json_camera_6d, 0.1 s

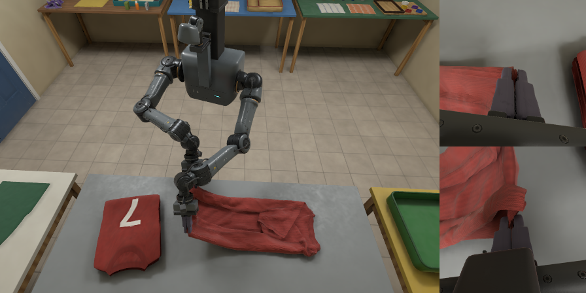R -120 184 1160, 8 97 22, -99 4 14, 5. L -134 349 1027, 7 98 17, -99 4 15, 6. Base. Camera 1937, 0 -65 -76
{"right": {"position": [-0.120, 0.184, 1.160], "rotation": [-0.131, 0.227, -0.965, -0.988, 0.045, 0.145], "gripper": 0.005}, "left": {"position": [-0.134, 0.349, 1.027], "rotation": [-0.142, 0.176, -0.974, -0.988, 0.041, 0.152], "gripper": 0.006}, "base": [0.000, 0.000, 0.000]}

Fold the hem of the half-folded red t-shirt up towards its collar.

{"right": {"position": [-0.139, 0.174, 1.153], "rotation": [-0.135, 0.219, -0.966, -0.988, 0.045, 0.148], "gripper": 0.005}, "left": {"position": [-0.153, 0.339, 1.021], "rotation": [-0.148, 0.160, -0.976, -0.987, 0.045, 0.157], "gripper": 0.004}, "base": [0.000, 0.000, 0.000]}
